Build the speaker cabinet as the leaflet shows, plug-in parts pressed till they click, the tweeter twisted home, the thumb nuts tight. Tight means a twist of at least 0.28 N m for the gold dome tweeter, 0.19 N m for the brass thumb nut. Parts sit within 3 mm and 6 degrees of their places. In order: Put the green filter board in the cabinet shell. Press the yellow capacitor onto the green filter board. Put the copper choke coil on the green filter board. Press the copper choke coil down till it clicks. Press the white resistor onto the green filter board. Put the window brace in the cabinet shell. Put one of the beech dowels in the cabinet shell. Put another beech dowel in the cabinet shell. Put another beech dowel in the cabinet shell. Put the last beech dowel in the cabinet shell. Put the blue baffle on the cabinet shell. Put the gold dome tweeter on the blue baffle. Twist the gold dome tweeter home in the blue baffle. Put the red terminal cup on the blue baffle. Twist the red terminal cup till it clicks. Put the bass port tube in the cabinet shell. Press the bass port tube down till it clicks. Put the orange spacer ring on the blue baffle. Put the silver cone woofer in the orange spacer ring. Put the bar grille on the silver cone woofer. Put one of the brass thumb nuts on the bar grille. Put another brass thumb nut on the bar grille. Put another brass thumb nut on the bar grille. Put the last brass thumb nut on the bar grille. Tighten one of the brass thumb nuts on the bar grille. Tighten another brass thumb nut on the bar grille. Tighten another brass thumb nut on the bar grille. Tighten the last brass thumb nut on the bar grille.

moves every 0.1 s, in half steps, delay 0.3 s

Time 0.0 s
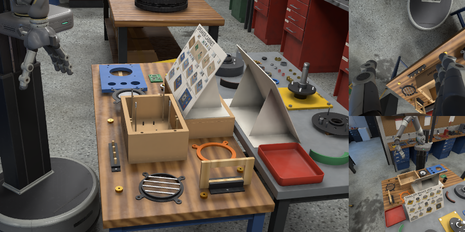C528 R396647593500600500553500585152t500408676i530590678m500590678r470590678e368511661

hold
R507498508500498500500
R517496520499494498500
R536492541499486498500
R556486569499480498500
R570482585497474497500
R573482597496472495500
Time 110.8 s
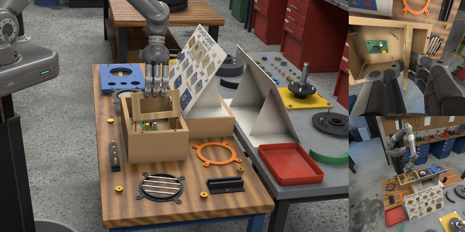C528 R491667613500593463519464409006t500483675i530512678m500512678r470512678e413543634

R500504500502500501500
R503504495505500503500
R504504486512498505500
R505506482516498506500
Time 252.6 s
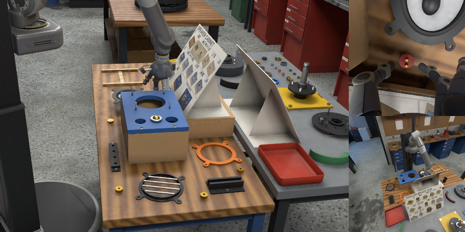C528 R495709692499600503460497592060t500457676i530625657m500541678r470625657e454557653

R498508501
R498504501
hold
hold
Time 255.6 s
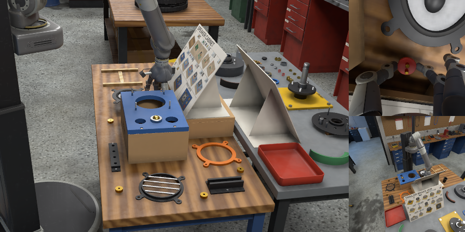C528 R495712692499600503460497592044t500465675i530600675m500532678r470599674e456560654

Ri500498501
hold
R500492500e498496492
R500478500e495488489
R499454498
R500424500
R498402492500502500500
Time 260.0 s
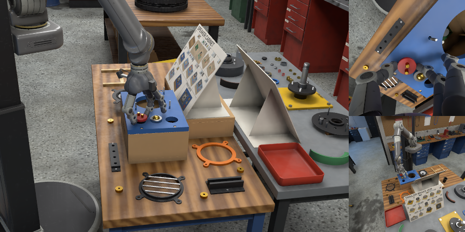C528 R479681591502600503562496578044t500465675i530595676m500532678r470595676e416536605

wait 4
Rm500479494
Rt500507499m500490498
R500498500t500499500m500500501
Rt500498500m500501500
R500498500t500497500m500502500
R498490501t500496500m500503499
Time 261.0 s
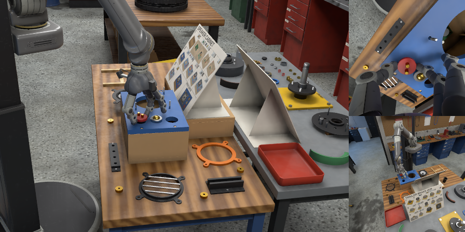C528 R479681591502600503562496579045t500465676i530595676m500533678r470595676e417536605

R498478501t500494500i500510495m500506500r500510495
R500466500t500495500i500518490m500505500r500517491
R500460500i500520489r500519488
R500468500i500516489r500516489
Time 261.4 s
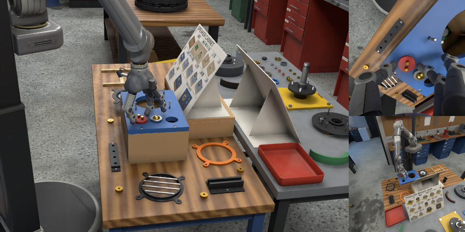C528 R479680591503600503562496579051t500462676i530595676m500536678r470595676e416535606

R501480502i500513490r500514490
R501492502r500510492
R500496500i500506495r500506495
hold
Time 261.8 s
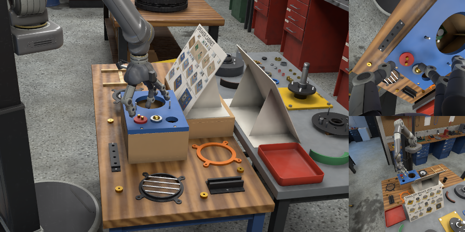C528 R479672591503600503562496578059t500458676i530616664m500540678r470616664e413531608

R500498500i500502498r500505496
Rr500505496
hold
Rr500501499
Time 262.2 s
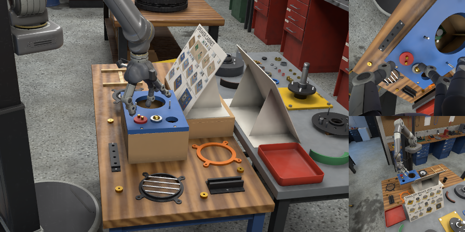C528 R479671591503600503562496579059t500458676i530624658m500540678r470620661e412530608

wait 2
Rt500497501m500503501r500502498
Rt500485504m500515503
Rt500467505m500533504
Rt500456501m500543500
Rt500466498m500536497
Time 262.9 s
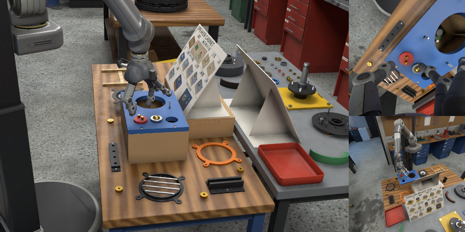C528 R479671591503600503562496578062t500456676i530625657m500542679r470623658e412530608

hold
Rt500489496m500508497
hold
hold
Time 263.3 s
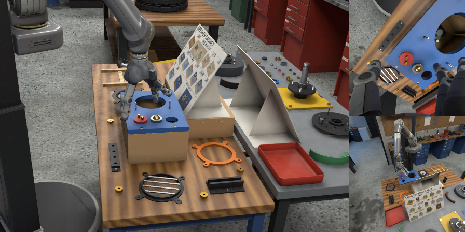C528 R479671591503600503562496578147t500415679i530625657m500586680r470623659e412530608

R500500500500510500500t500506499m500492500r500502498
R500500500500520500500t500511499m500488500
R500502500500536500500m500489500
R500502500498552501500t500509499m500490499
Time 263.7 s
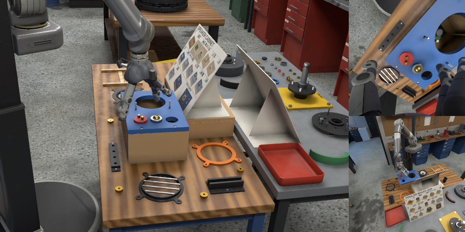C528 R479671591503600503563496578152t500408676i530625657m500590678r470623659e412530608

R500504500498566501500t500508500m500489500
R499504502500576500500t500507500m500489500
R500504500500580500500t500507500m500488500
R500502500500580500500t500507500m500489500
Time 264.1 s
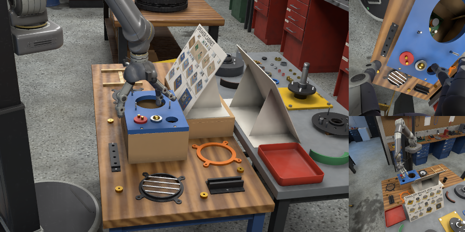C528 R480672591503600501585497553130t500421676i530625657m500575678r470622659e414529611

R502504499500578500500t500507500m500489500
R500508500500578500500t500508500m500488500e518502519
R500514500500574500500t500508500m500488500e522506516
R500518500502568499500t500509499m500488496
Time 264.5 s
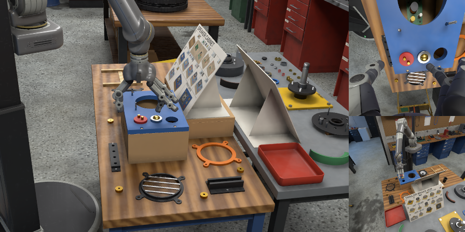C528 R479673591503600499600497494108t500429676i530625657m500561678r470622659e419528618

R502520501500556500500t500509499m500488490
R500520500500544500500t500509500m500487485
R498514501500530500500t500510500m500488486
R498508501500518500500t500510500m500490491
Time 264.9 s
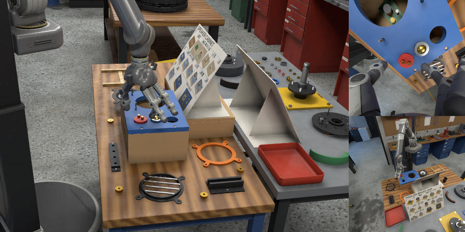C528 R480676591502600499582497442085t500438676i530625657m500546676r470622659e424529622

Rt500511494m500497496
R500500500t500512489m500497499
R499500498500500500500t500512485
Rt500513486
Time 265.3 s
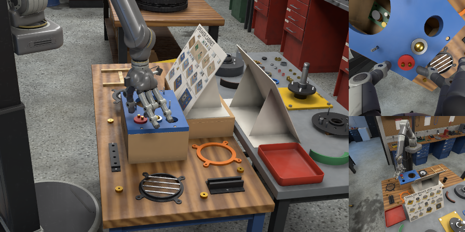C528 R480679591502600498568497427060t500448676i530625657m500531661r470622659e427531624

R500500500t500510494i500499501m500495498r500502498
Rt500509500i500495505m500482492r500499500
Rt500497502i500501500m500501500r500503497
Rt500497498i500501499m500505502
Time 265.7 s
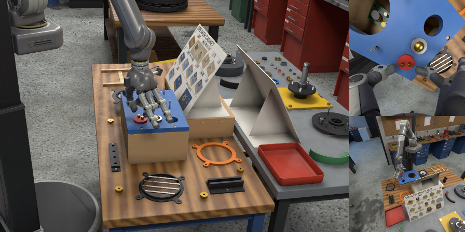C528 R480679591502600498568497427042t500465660i530625657m500530660r470622659e427531624

Rt500499497r500506495
Rt500502498
Ri500503497r500505496
Rr500502498
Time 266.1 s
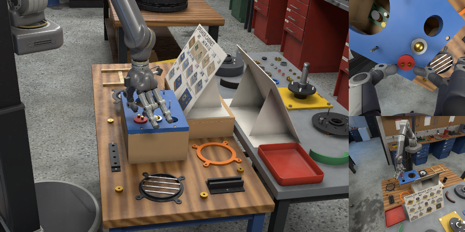C528 R480679591502600498568497427035t500467660i530624658m500525658r470620661e427531624

hold
hold
R500512500i500504496
R500524500
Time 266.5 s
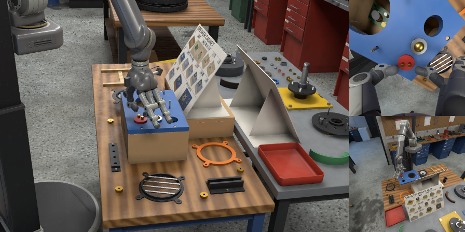C528 R480679591502600498568497427037t500468658i530622660m500529660r470625657e427531624

R500524500
R500516500i500504496
R500508500
hold
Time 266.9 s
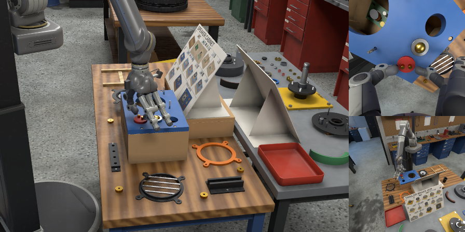C528 R480682591502600498568498427037t500468658i530622660m500529660r470625657e428533623

hold
Rt500504500i500503497m500496500
Rt500505500m500495500
hold
Rt500504500m500495500
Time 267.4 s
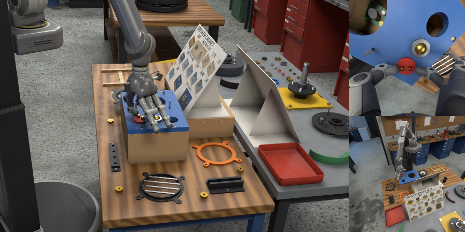C528 R480684591502600498568497427037t500469658i530622660m500529660r470625657e429534623

Rm500495500
R500500500t500503500m500495500
Rt500499500m500499500
Rt500503497i500502499m500492496r500497503
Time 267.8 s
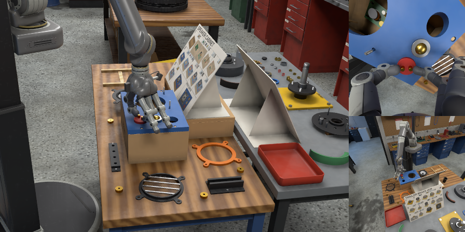C528 R480684591502600498568497427027t500473658i530621660m500524660r470625657e429534623

Rt500508495i500498502m500485492r500493506
Rt500512494i500494505m500480489r500493506
R500500500500502500500i500492506m500482491r500492506
R500500500500512500500t500513495i500491506m500481491r500492506
R500500500500524500500i500493505r500492506
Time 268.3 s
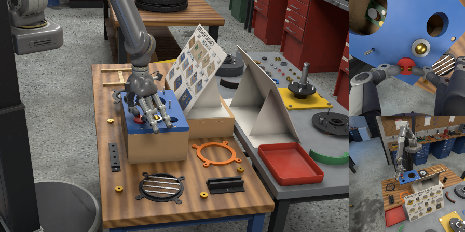C528 R480684591502600498568497427024t500474657i530621660m500521659r470622659e429534623

R501500502500528500500i500492505r500492505
R500500500500528500500i500492505r500492505
R500500500500528500500i500492505r500492505
R500500500500528500500i500493504r500492505
